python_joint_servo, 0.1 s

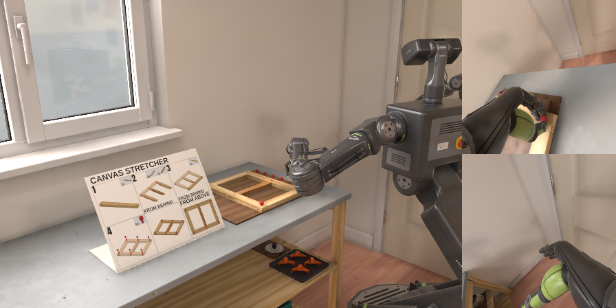R joints 10 61 32 124 78 -89 81, 418 -353 289, 35 71 -61, 80 -57 -21, 96, tips 15 -12 123, 21 106 124, 4 106 125, -13 107 122, -28 104 102. L joints -20 69 11 129 66 -59 5, 361 313 46, 0 1 -100, -88 47 1, 8, tips 15 -33 124, 24 -57 125, 7 -54 125, -10 -43 56, -22 -42 51. Torso joints 294. Base. Camera -1043 1278 712, 86 -41 -30, -43 -90 -2
right.servo_j([0.181, 1.064, 0.561, 2.166, 1.359, -1.548, 1.413])
right.gripper.move(0.096)
right.move_thumb(0.015, -0.012, 0.123)
right.move_index(0.021, 0.106, 0.124)
right.move_middle(0.004, 0.106, 0.125)
right.move_ring(-0.013, 0.107, 0.122)
right.move_little(-0.028, 0.104, 0.102)
left.servo_j([-0.346, 1.206, 0.201, 2.257, 1.145, -1.025, 0.089])
left.gripper.move(0.008)
left.move_thumb(0.015, -0.033, 0.124)
left.move_index(0.024, -0.057, 0.125)
left.move_middle(0.007, -0.054, 0.125)
left.move_ring(-0.010, -0.043, 0.056)
left.move_little(-0.022, -0.042, 0.051)
torso.move(0.294)
base.move(0.000, 0.000, 0.000)

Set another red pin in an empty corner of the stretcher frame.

left.servo_j([-0.348, 1.202, 0.201, 2.261, 1.134, -1.027, 0.101])
left.gripper.move(0.000)
left.move_thumb(0.015, -0.032, 0.124)
left.move_index(0.024, -0.056, 0.125)
left.move_middle(0.007, -0.053, 0.125)
left.move_ring(-0.010, -0.042, 0.056)
